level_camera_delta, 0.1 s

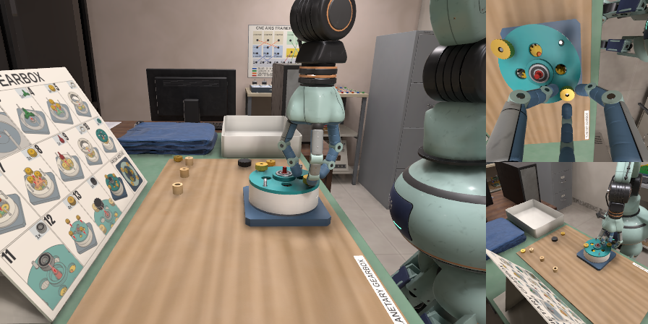R 120 190 526, 0 100 0, 83 -1 -56, 31, tips 0 -24 147, 20 12 147, -20 12 146. Base. Camera 288, 0 31 95, 100 -1 0

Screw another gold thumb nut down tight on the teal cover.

R501503500500440500492t500505500i496497500m504498500 B500500500
